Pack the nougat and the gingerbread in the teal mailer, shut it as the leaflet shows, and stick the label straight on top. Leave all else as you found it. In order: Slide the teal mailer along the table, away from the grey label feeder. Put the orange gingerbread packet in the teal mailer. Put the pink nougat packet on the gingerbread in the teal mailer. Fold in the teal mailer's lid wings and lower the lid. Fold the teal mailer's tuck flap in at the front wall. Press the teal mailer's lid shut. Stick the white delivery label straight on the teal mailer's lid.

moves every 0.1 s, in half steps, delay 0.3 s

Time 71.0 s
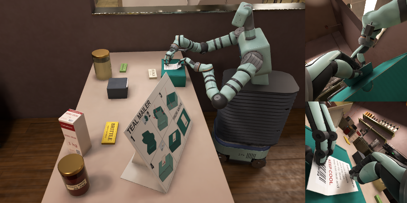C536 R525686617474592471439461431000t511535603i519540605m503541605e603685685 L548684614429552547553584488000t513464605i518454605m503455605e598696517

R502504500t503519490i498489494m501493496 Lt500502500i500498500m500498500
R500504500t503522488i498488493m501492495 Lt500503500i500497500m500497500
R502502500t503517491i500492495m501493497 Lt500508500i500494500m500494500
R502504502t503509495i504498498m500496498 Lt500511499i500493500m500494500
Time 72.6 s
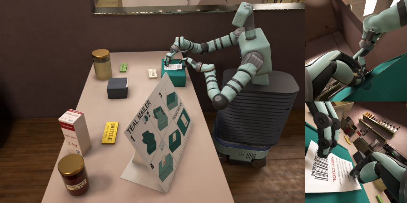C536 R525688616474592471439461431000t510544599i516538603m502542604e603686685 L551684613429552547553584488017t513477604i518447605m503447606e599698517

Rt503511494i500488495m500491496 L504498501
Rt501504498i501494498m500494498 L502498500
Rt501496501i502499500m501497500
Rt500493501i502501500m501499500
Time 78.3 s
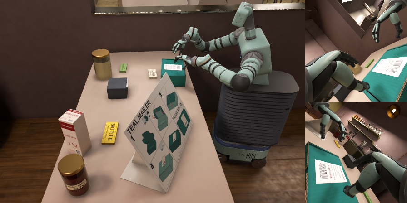C536 R544669633460585466436447444061t510502603i521578607m504574606e612691704 L544670587454579542567561458058t513496604i517425605m503425605e611647491

R506492513498504502500 L502492498
hold
Rt501500501
Ri500500499
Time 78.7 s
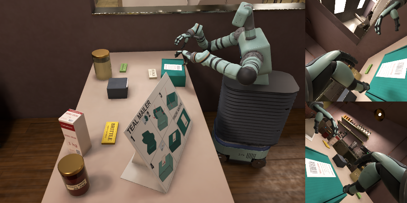C536 R548662645450579464437438453061t511502604i519576606m504576605e619694711 L544662585456579542557561445060t513497604i518424605m503424605e615638491

hold
hold
L506498501
hold
hold
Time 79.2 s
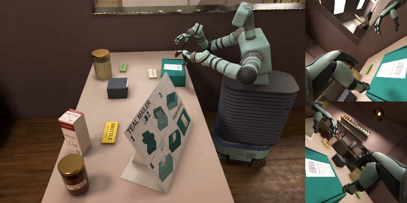C536 R548662645450579464436439454061t512503605i518575605m504576605e619694711 L544662585456579542557561445060t513497604i518424605m503424605e615638491

hold
hold
hold
hold
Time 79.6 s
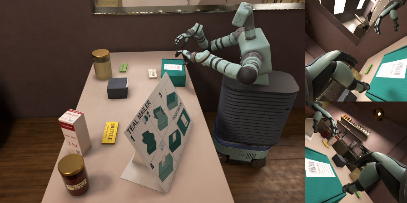C536 R548662645450579464436439454060t512503605i518575605m504576605e619694711 L544662585456579542557561445060t513497604i518424605m503424605e615638491

hold
hold
hold
hold
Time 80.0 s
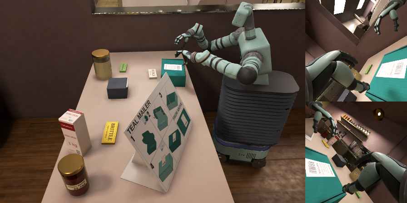C536 R548662645450579464436439454060t512503605i518575605m504576605e619694711 L544662585456579542557561445060t513497604i518424605m503424605e615638491

hold
hold
hold
hold
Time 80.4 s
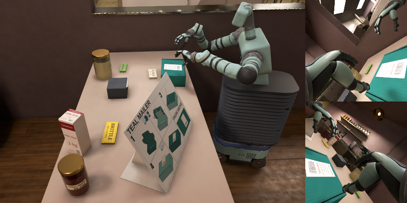C536 R548662645450579464436439454060t512503605i518575605m504576605e619694711 L544662585456579542557561445060t513497604i518424605m503424605e615638491

done
